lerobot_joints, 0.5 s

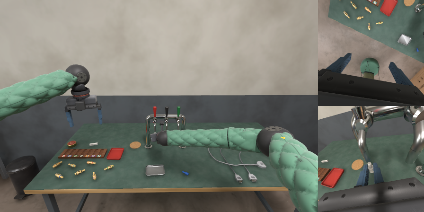R joints 81 38 -101 83 15 -39 -94, 1060 -201 969, 89 10 -45, 11 -99 0, 15. L joints 91 38 -77 95 92 -104 57, 827 157 1230, 0 0 -100, 0 -100 0, 110. Torso joints 758. Camera 158 -21 1555, 91 -21 -37, -22 -97 0
{"right_j1.pos": 80.7, "right_j2.pos": 37.6, "right_j3.pos": -101.3, "right_j4.pos": 83.2, "right_j5.pos": 14.8, "right_j6.pos": -39.0, "right_j7.pos": -94.3, "right_grip.pos": 13, "left_j1.pos": 91.2, "left_j2.pos": 37.8, "left_j3.pos": -76.6, "left_j4.pos": 94.9, "left_j5.pos": 91.7, "left_j6.pos": -103.8, "left_j7.pos": 57.3, "left_grip.pos": 100, "t1.pos": 757.5}

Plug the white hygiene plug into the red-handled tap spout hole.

{"right_j1.pos": 82.2, "right_j2.pos": 38.0, "right_j3.pos": -101.5, "right_j4.pos": 83.9, "right_j5.pos": 16.6, "right_j6.pos": -39.2, "right_j7.pos": -95.5, "right_grip.pos": 9, "left_j1.pos": 91.2, "left_j2.pos": 37.9, "left_j3.pos": -76.6, "left_j4.pos": 95.0, "left_j5.pos": 91.7, "left_j6.pos": -103.8, "left_j7.pos": 57.4, "left_grip.pos": 100, "t1.pos": 757.6}
